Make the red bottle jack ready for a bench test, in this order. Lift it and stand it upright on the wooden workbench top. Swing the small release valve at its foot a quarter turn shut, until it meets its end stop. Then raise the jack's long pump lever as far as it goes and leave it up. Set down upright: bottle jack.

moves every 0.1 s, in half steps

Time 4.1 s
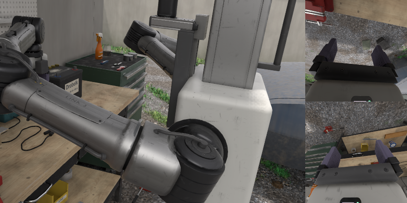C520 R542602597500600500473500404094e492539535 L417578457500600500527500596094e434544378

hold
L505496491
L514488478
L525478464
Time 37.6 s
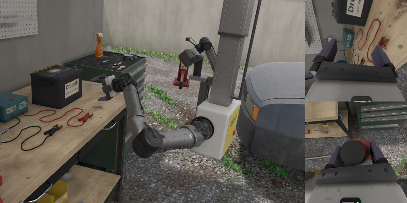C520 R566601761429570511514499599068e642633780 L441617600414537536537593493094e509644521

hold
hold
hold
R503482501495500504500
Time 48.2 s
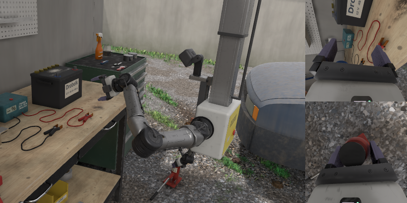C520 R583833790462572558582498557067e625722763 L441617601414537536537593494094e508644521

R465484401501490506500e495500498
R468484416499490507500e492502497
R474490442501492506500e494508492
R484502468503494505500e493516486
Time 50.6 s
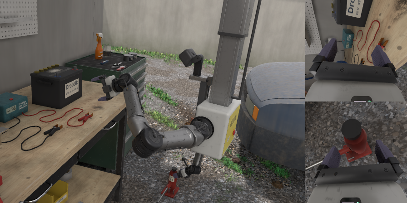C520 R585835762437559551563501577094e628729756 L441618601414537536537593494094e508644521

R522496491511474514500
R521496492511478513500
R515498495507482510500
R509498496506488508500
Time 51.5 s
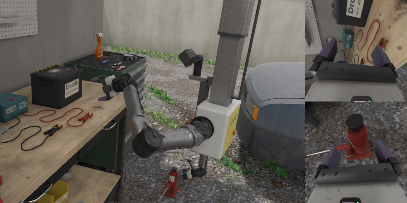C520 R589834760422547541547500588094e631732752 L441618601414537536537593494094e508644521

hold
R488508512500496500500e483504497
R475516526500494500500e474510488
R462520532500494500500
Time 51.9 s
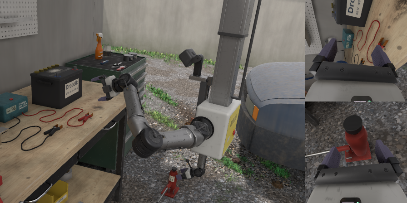C520 R586836764421547539544500590094e628733751 L441618601414537536537593494094e508644521

R460522528500496500500
R462522523
R465522519501498497500
R469520518
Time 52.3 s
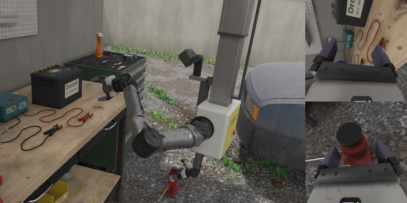C520 R578841769420547537542500591094e623738745 L441618601414537536537593494094e508644521

R471516514500500500500
R482510509
hold
hold
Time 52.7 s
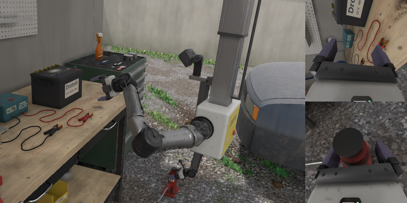C520 R575843770420547537542500591094e620741739 L441618601414537536537593494094e508644521

R504500500500500500460
R503500501500500500460
R500500500500500500460
R497500499
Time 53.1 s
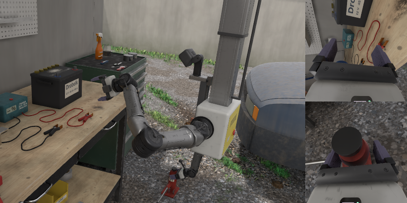C520 R575843770420547538543500591080e620741739 L441618601414537536537593494094e508644521

R499500498500500500460
R500500500500500500460
R503500505500500500460
R503500505500500500490
R503500505500500500490
R503500505500500500490
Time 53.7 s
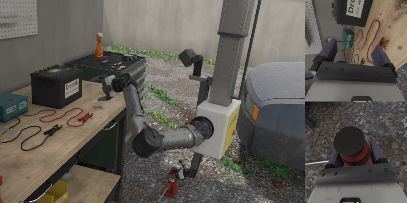C520 R575843770420547537542500591068e620741739 L441618601414537536537593494094e508644521

hold
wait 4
R503478505
R503454505
R496418511
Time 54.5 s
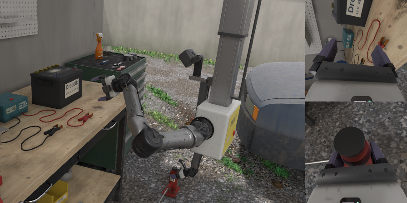C520 R576840768422550538542498591068e621737746 L441618600414537536537593493094e508644521

R493376517e532394620
R479360526e531388609
R467362527500500509500
R456370524500498509500
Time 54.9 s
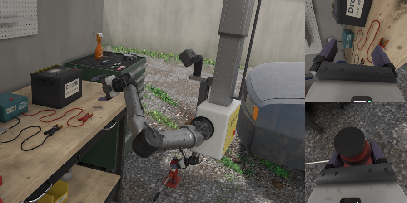C520 R573816770422550537542498591068e627717767 L441618601414537536537593494094e508644521

R451374517
R445376516498498510500e515428544
R443376521
R441376524500498509500
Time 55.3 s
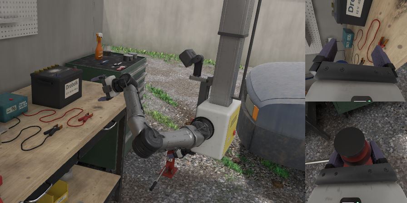C520 R564794772421550536540498592068e631700777 L441618601414537536537593493094e508644521

R440374527500498509500
R441374524498496510500
R443374521
R446376517498498510500e513444514
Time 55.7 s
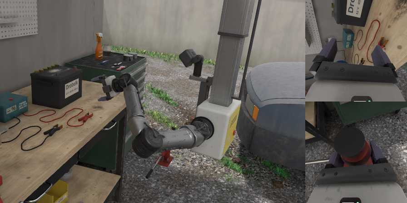C520 R553772775420550534538498592068e636687781 L441618601414537536537593493094e508644521

R448378516499498507500e520440513
R449378514499496507500e527444509
R452374515497496508500e529448506
R454374511497496508500e529452504
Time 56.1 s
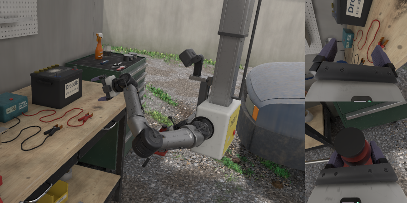C520 R544750777419550532536498593068e640676784 L441618601414537536537593493094e508644521

R455372508e526454503
R459372507499496507500e522458500
R458370505498496510500e521456501
R460370504498496510500
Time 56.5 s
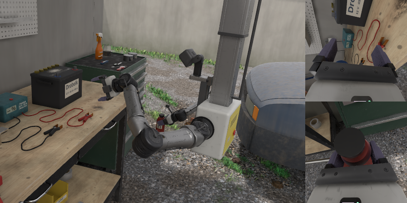C520 R536728777419550530534498594068e643666784 L441618601414537536537593493094e508644521

R462368503497496508500
R465368501497496508500
R468366498498496510500
R469366495500496509500
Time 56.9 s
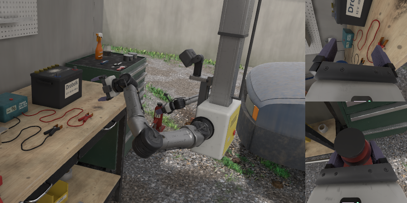C520 R531704776418550527531498595068e644659784 L441618601414537536537593493094e508644521

R471366494500494509500
R471366494e499460498
R472364493498496510500e496456497
R474362493498496510500
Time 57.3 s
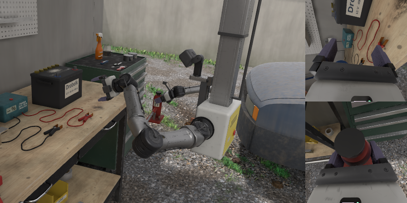C520 R526681773417551524527498596068e643651784 L441618601414537536537593493094e508644521

R474364493498496510500
R474362493500496509500
R474364493498496510500
R474362493499496512500
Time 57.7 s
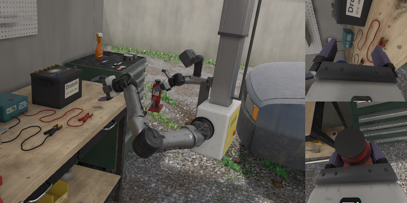C520 R522658770416551521524499597068e639643783 L441618601414537536537593493094e508644521

R474362493499496512500e478450491
R476360492498496510500e474444488
R476362492e473444486
R478364491498496510500e475448485
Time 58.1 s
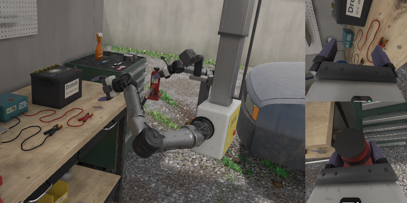C520 R517634767416550519521499598068e633631781 L441618601414537536537593493094e508644521

R480364490500496509500e473448482
R481364489498496510500e472448480
R481370489e474450479
R485386492497498508500e477456480
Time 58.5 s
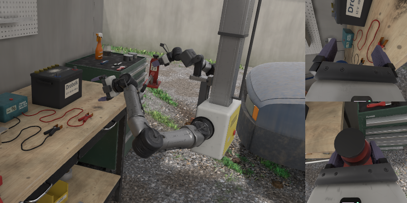C520 R513611764415550516518499598068e626621777 L441618601414537536537593493094e508644521

R489408492499498507500e483466484
R495440498e493482490
Re501494497
R502480504
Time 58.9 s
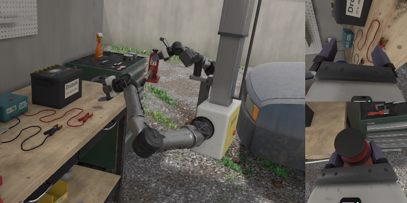C520 R512604764414549516517498598068e623616775 L441618601414537536537593493094e508644521

hold
hold
hold
R483480488e490492494
R463482474e472482487
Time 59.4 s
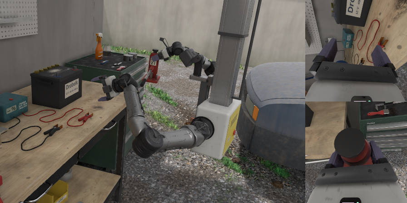C520 R511604763414549516517498598068e622615774 L441618601414537536537593493094e508644521

R436484456e450474480
R421486447e435468472 L495496503
R410488439e423468464
R409486437495500504500e417470458
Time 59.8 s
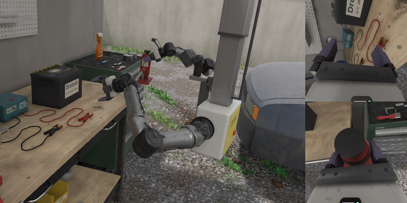C520 R495605752414548516518498598068e608610769 L441618601414537536537593493094e508644521

R409484436497500504500e415472453
R409486436497500504500e413476449
R407486436497500504500e415482444
R407484436e414488437
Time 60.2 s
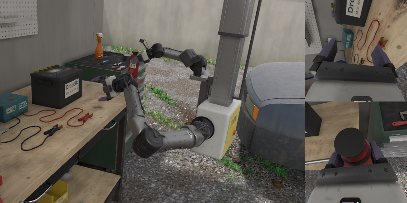C520 R475607739414549517519498598068e589605758 L442618601414537536537593493094e508644521

R407484436497502504500e414492433
R409484437e416498428
R409484437e418504424
R412486443495500504500e421512420
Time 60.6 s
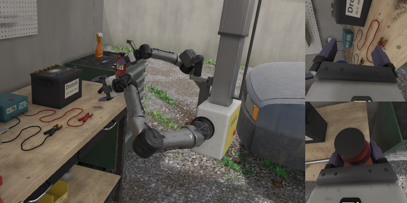C520 R455608725415549518520498598068e569605742 L442618601414537536537593493094e508644521

R425490452e435514431
R445498465e453516449
R472510483e480510481
R493518499e496504506
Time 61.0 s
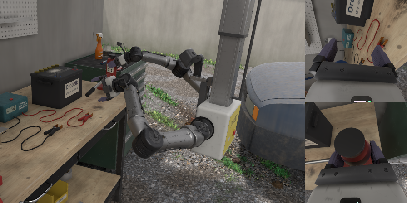C520 R443612716414548518520499598068e558609731 L441618601414537536537593493094e508644521

R502516508e506502517
R503506510e507500514
R498500505498502505500e507500510
R498504501e504500509
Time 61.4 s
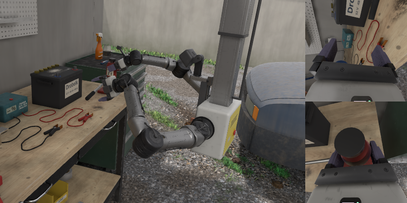C520 R443617717414549518521500598068e559611733 L441618601414537536537593494094e508644521

R497506499e504500507
Re503500505
hold
R501504497
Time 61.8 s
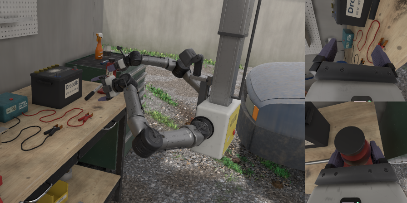C520 R443618717414547519521500598068e559611734 L441618601414537536537593494094e509644521

R497514499500498500520
R497510499e502498499
R497504499
hold
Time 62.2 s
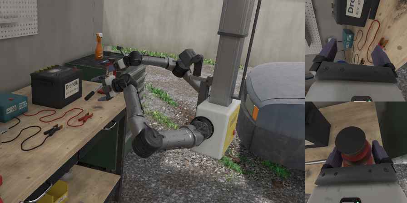C520 R443617717414547518521500598084e559610733 L441618601414537536537593494094e509644521

R502504499501500502500 L501498502500500500466
R519502498503498505500 L500502509
R539496494503494510500 L500506518
R563494487503488514500 L499510525
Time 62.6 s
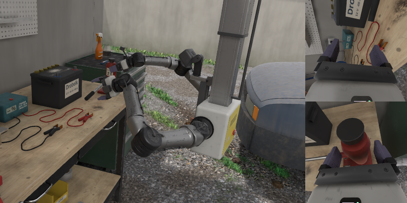C520 R448617716411542516518500598088e563608737 L441619604414537536537593494079e508644522

R576498483502484517460 L500512531
R566516479501476520460 L500514536
R544536476500470518460 L500516540
R521552474498466514460 L498518546
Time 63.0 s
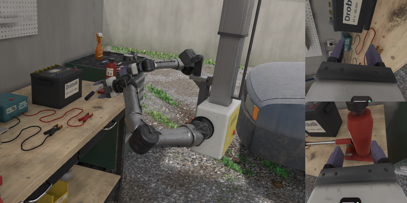C520 R460621711404529500500500600069e575609751 L441622612414537536537593494060e504643525

R506560475497464512500 L497518548
R498566477498464510500 L498516546
R498564477498466510500 L500516540
R500558478498468510500 L501514533
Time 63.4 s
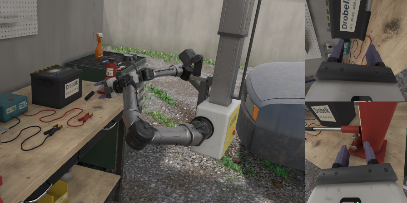C520 R460635706406522475475501597042e574621759 L441626621414537536537593494060e500641531

R500552482500472509500 L501512529
R500536487499478507500 L500508522
R501524493498486505500 L499504516
R501512497499492503500 L497502508
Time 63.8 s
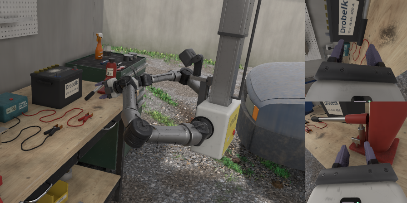C520 R461642704409517462461500592042e573630763 L440627625414537536537593494060e498641534

R499506498
hold
hold
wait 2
L501500497
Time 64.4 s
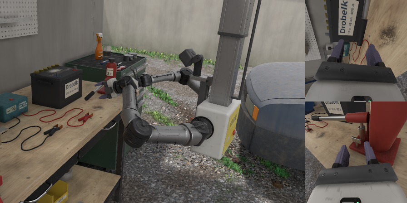C520 R460642703410517461460500592042e573631763 L440627625414537536537593494060e497641534

L502500495
hold
hold
hold
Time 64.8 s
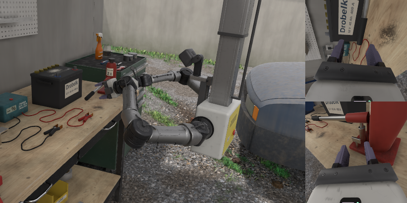C520 R460642703409517461460500592042e573631763 L440627624414537536537593494060e498641534

R487498495 L485514510504500498500
R471498492 L469528518506500499500e493504508
R464498486 L453540523508500498500
R467498487 L445540524508500498500
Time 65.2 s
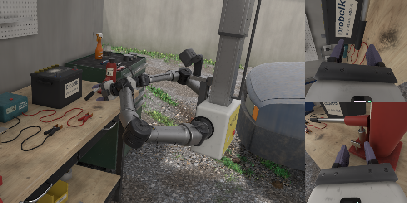C520 R456642702410517461460500592042e569630759 L435632628415536538538593497060e496642536

R472500487 L448540525506500499500
R475500490500502500500 L453530523504500500500
R477500489 L459522520
R478500491 L466516517
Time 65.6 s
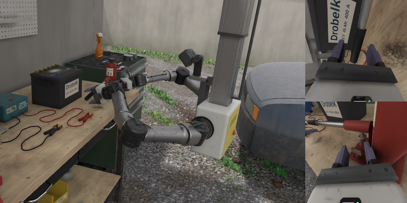C520 R450642699409517462461500592042e564629755 L424639633415535539538592500060e492644541

L479510508
R496500500
hold
R502502499500500500460 L503500501500500500460
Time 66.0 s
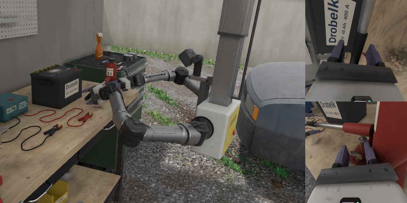C520 R448642699409517462461500592042e563628753 L422640634415535539538592500060e491645543

R500500500500500500460 L500498500500500500460
R498500501500500500460 L500498500500500500460
L500500500500500500462
hold
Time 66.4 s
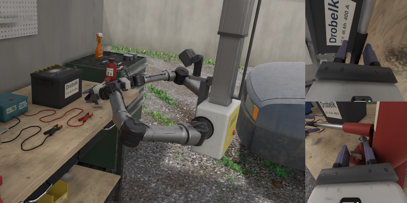C520 R448642699409517462461500592035e563628753 L422640634415535539538592500039e491645543

R502500499500500500465
hold
hold
hold
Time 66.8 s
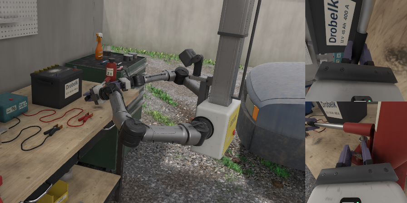C520 R448642698410517461460500592029e563628753 L422640634415535539538592500022e491645542

R499500503499510498500
R499502503499522498500
R498502505500532500500
R498502505500536500500
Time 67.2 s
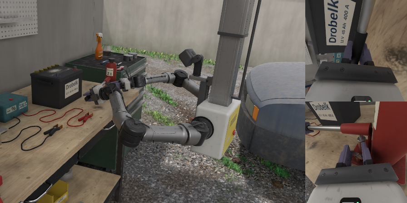C520 R448642699405517476475500597029e562633754 L422640634415535539538592500022e491645542

R498502505500538500500
R498502505500538500500
R498502505500540500500
R500502504500540500500
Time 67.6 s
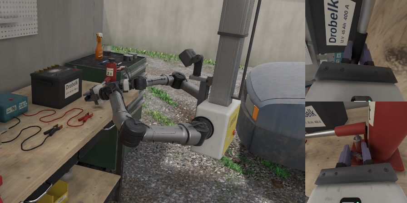C520 R448642700401517502502500600029e558636751 L422640634415535539538592500022e491645543

R500502504499538498500
R500502504499538498500
R501502506500540500500
R501502506500540500500
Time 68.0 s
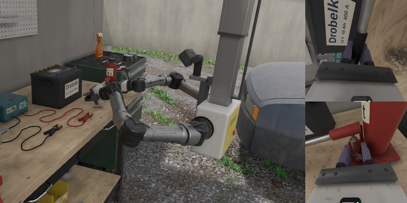C520 R448642701406517528528500596029e553635744 L422640634415535539538592500022e491645543

R500502504500538500500
R500502504499538498500
R501502506499540498500
R503502505500540500500
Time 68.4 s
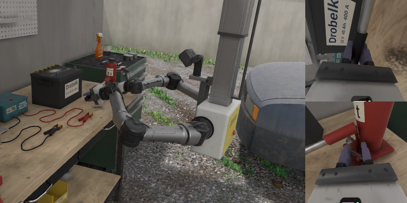C520 R449642702416518552553500585029e548634735 L422640634415535539538592500022e491645543

R502500504500540500500
R502502504500538500500
R502500504500538500500
R502500504500540500500
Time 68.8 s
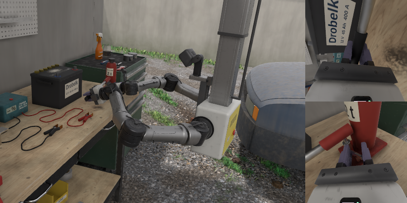C520 R449642702433517572574500568029e542634724 L422640634415535539538592500022e491645543

R502500504500540500500
R502500504500538500500
R504500503500538500500
R505500502500540500500
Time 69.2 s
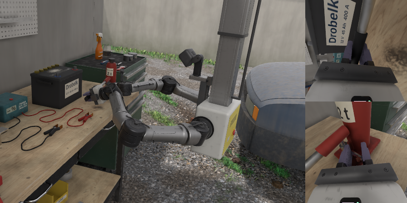C520 R450642703453517586588500548028e538635712 L422640634415535539538592500022e491645543

R503500501500534500500
R503500501500526500500
R501500502500518500500
hold
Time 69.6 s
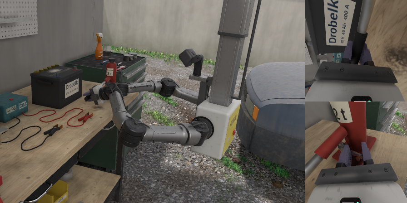C520 R450642703463517591593500537030e537637704 L422640634415535539538592500022e491645543

hold
R499500503499508498510
R499500503499508498505
hold
